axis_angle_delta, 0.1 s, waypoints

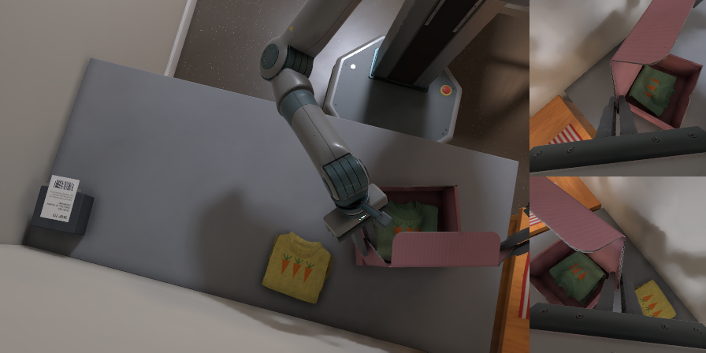R 708 -132 214, 37 44 -82, 76 -65 0, 12. L 638 163 216, 46 -34 -82, -60 -80 -1, 8. Base. Camera 797 -349 1245, -18 -5 -98, -27 96 0

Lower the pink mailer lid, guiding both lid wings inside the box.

right position: 0.1 0.0 0.0; rotation: -0.37 0.76 -0.53 0.3; gripper: 0.8
left position: 0.0 0.1 0.0; rotation: -0.23 0.81 0.53 0.5; gripper: 0.9
base: 0.0 0.0 0.0
